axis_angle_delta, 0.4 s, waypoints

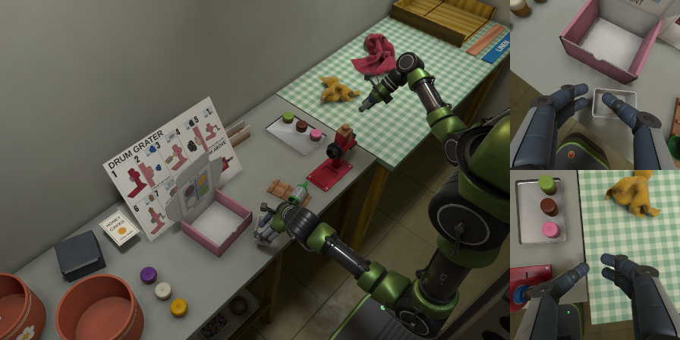R 597 -394 168, 42 -8 -90, -1 -100 8, 16, tips 0 -17 145, 12 17 146, -12 17 147. L 537 231 95, 49 29 -82, 51 -86 0, 19, tips 0 19 145, 12 -18 146, -12 -18 146. Base. Camera 72 757 1232, 44 -46 -77, -72 -69 1

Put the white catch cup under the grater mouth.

right position: 0.0 0.0 0.0; gripper: 1.6; thumb: 0.0 0.0 0.0; index: 0.0 0.0 0.0; middle: 0.0 0.1 0.0
left position: 0.1 0.0 -4.6; rotation: -0.09 0.65 -0.75 0.1; gripper: 1.5; thumb: 0.0 -0.3 0.0; index: 0.0 0.4 0.0; middle: 0.0 0.4 0.0
base: 0.0 0.0 0.0
